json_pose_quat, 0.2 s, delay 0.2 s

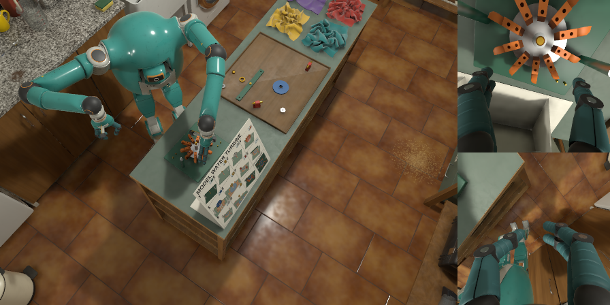R 387 -312 175, 1 0 -100, -18 -98 -1, 30, tips 0 -24 146, 12 23 147, -12 23 147. L 605 71 91, 0 -2 -100, -71 71 -1, 126, tips 0 75 146, 12 -73 147, -12 -73 147. Base. Camera 1248 -170 1520, -37 20 -91, 44 90 2
{"right": {"position": [0.387, -0.312, 0.175], "rotation": [0.002, -0.996, 0.093, -0.005], "gripper": 0.030, "thumb": [0.000, -0.024, 0.146], "index": [0.012, 0.023, 0.147], "middle": [-0.012, 0.023, 0.147]}, "left": {"position": [0.605, 0.071, 0.091], "rotation": [0.003, 0.382, -0.924, 0.009], "gripper": 0.126, "thumb": [0.000, 0.075, 0.146], "index": [0.012, -0.073, 0.147], "middle": [-0.012, -0.073, 0.147]}, "base": [0.000, 0.000, 0.000]}

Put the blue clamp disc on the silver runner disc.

{"left": {"position": [0.593, 0.091, 0.095], "rotation": [0.004, 0.340, -0.940, 0.008], "gripper": 0.107, "thumb": [0.000, 0.063, 0.146], "index": [0.012, -0.060, 0.147], "middle": [-0.012, -0.061, 0.147]}}
